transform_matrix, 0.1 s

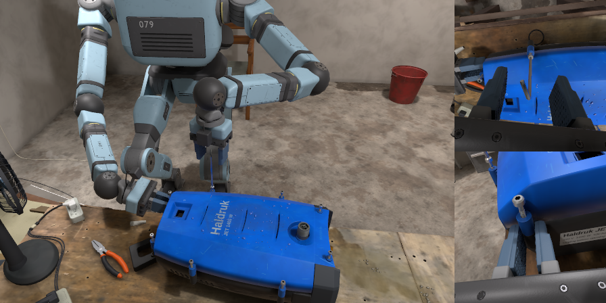R 708 126 101, 6 96 -27, 100 -6 0, 15. L 657 248 244, 0 0 -100, 29 96 0, 52. Camera 1342 374 742, -81 -10 -57, -12 99 -1
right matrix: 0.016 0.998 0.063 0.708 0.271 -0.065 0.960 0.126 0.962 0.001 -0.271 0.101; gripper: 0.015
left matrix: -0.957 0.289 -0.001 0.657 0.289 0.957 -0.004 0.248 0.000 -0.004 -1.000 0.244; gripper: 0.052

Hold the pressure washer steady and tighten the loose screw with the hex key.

right matrix: 0.014 0.998 0.063 0.708 0.271 -0.065 0.960 0.126 0.962 0.003 -0.271 0.101; gripper: 0.000
left matrix: -1.000 0.000 0.000 0.656 0.000 1.000 -0.003 0.248 0.000 -0.003 -1.000 0.244; gripper: 0.012
